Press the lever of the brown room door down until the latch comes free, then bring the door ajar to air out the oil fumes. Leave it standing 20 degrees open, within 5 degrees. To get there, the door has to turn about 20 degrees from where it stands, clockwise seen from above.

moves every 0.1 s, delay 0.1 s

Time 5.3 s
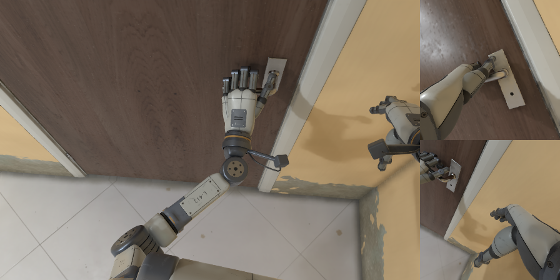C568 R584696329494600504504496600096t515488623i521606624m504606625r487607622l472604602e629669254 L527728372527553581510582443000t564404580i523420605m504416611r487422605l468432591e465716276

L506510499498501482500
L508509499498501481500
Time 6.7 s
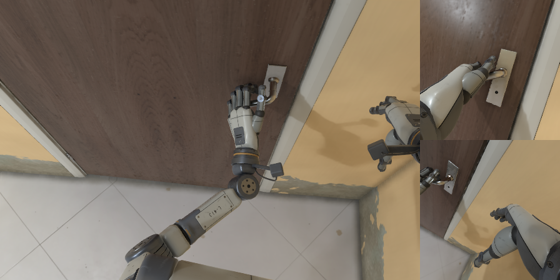C568 R583696329494600504504496600096t515488623i521606624m504606625r487607622l472604602e629669254 L534732366557529577555556438000t564404580i523420605m504416611r487422605l468431591e471719273

L503503498500501498500
L502503490
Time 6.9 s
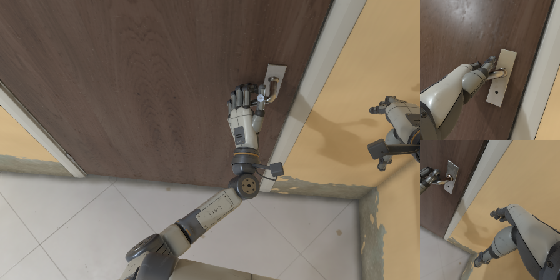C568 R583696329494600504504496600096t515488623i521606624m504606625r487607622l472604602e629669254 L534732367557529577555556438000t564404580i523420605m504416611r487422605l468431591e471718273

L500503481501501499500
L495502472503501502500e484504486
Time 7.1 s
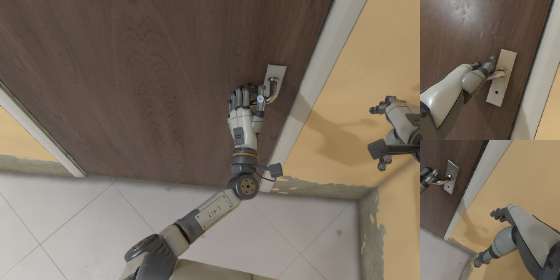C568 R583696329494600504504496600096t515488623i521606624m504606625r487607622l472604602e629669254 L534732366557529577555556438000t564404580i523420605m504416611r487422605l468431591e470719272

L491501466505501506500
L488501462506501508500
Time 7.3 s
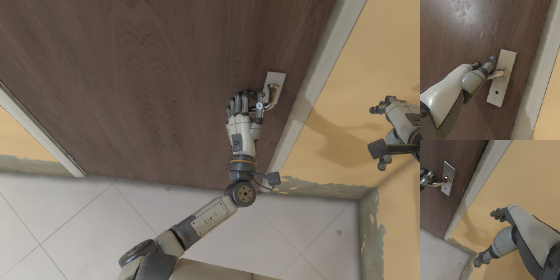C568 R583696329493600504504496600096t515488623i521606624m504606625r487607622l472604602e629669254 L533732360558528576552559438000t564404580i523420605m504416611r487422605l468432591e466719270

L486500460507501508500
L484500459507501507500l499502499
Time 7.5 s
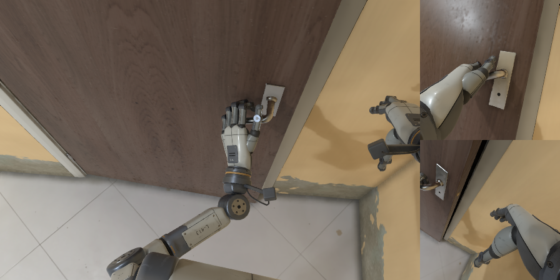C568 R583696329493600504504496600096t515488623i521606624m504606625r487607622l472604602e629669253 L530731353557529577547565441000t564404580i523420605m504416611r487422605l469432591e460720265

L483499460507502507500
L482499461508502507500
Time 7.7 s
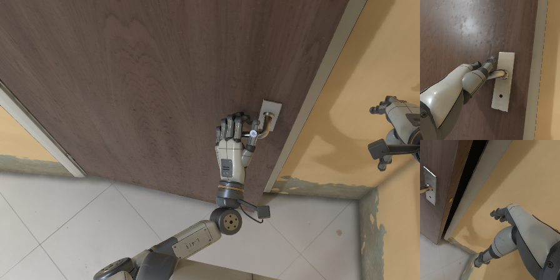C568 R584696329493600504504496600096t515488623i521606624m504606625r487607622l472604602e629669253 L526731344556528578542571444000t564404580i523420605m504416611r487422605l469433591e454720261

L481499463509502507500
L481499465509503507500l499500500
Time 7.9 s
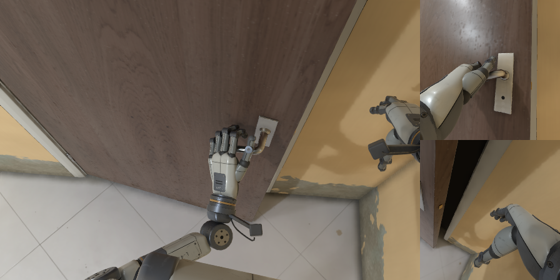C568 R584696329493600504504496600096t515488623i521606624m504606625r487607622l472604602e629669253 L522730336556527578536577448000t564404580i523420605m504416611r487422605l468433591e448718256

L482498469509503506500
L484497474508502507500
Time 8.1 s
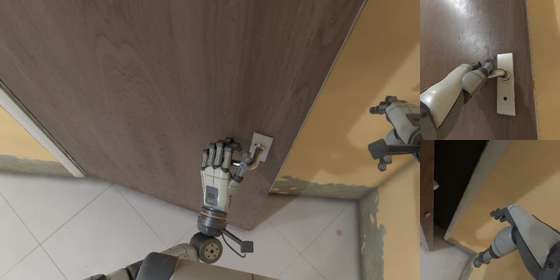C568 R584696329493600504504496600096t515488623i521606624m504606625r487607622l472604602e629669253 L518729329556525579530583452000t564404580i523420605m504416611r487422605l468433590e442716253

L485497478508502507500
L487497483508502507500l500500501
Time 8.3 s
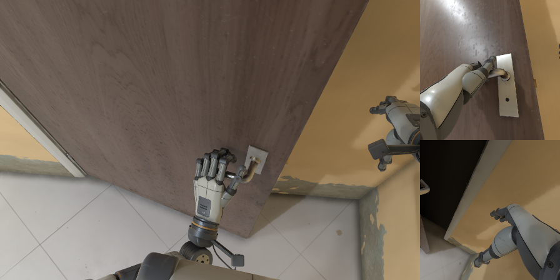C568 R584696329493600504504496600096t515488623i521606624m504606625r487607622l472604602e629669253 L515728323556524579524587457000t564404580i523420605m504416611r487422605l468432590e437714251

L490497489506502507500
L495498495503501505500
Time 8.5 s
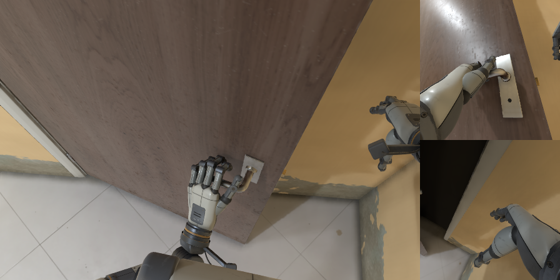C568 R584696329493600504504496600096t515488623i521606624m504606625r487607622l472604602e629669253 L512727319556522580518591462000t564404580i523420605m504416611r487422605l468432591e433711250

hold
Ll500501500
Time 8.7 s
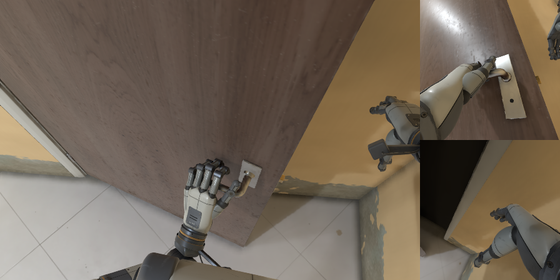C568 R584696329493600504504496600096t515488623i521606624m504606625r487607622l472604602e629669253 L510726318556522580513593465000t564404580i523420605m504416611r487422605l468431591e431710250

L500501500500500499500
hold
L499501500501500500500
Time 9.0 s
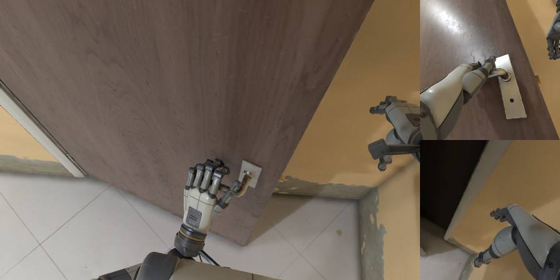C568 R584696329493600504504496600096t515488623i521606624m504606625r487607622l472604602e629669253 L510726318556522580513593465000t564404580i523420605m504416611r487422605l468431591e431710250

L498497501503499505500
L497491501505499510500l500501499
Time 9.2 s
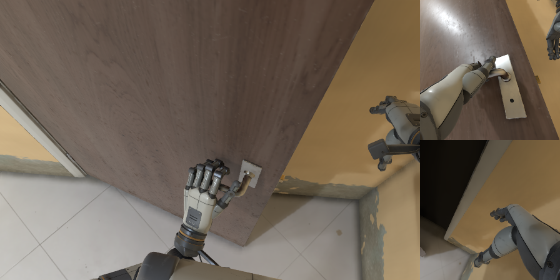C568 R584696329493600504504496600096t515488623i521606624m504606625r487607622l472604602e629669253 L510726318556522580513593466000t564404580i523420605m504416611r487422605l468431591e431710250

L498484501503500508500
L498478500
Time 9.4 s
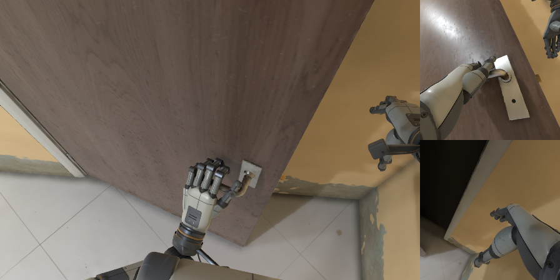C568 R584696329493600504504496600096t515488623i521606624m504606625r487607622l472604602e629669253 L510725318554523581506595469000t564404580i523420605m504416611r487422605l468432591e429708251

L497476495
L494479489l500499501
